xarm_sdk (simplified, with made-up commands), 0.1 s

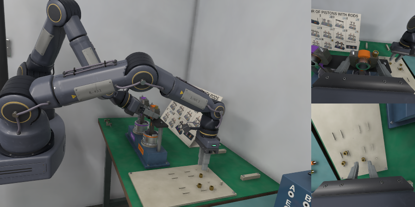R 660 -273 55, 0 0 -100, 20 98 0, 27. L 524 -54 195, 91 -2 -42, -2 -100 0, 74. Base. Camera 152 -910 484, 39 88 -25, 92 -38 10
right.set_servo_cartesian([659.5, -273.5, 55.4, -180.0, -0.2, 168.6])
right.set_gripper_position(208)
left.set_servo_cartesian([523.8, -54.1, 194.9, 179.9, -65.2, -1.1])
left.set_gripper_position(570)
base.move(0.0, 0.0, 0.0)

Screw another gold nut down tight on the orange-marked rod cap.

right.set_servo_cartesian([659.3, -272.4, 44.3, -179.8, 0.2, 168.1])
left.set_servo_cartesian([524.1, -54.5, 195.0, 179.7, -65.2, -1.1])
left.set_gripper_position(495)
